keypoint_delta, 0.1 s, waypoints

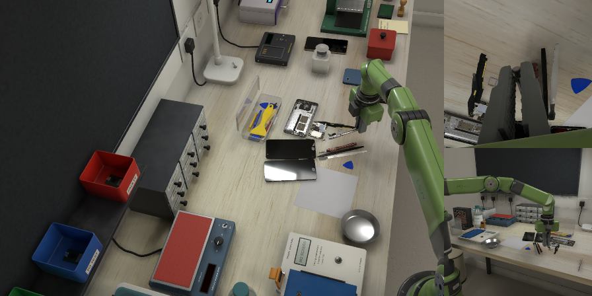R 319 1059 870, 0 100 0, 31 0 -95, 9. Camera 1101, -7 78 62, 100 9 0

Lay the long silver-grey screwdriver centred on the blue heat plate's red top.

R500495500502500492497500508
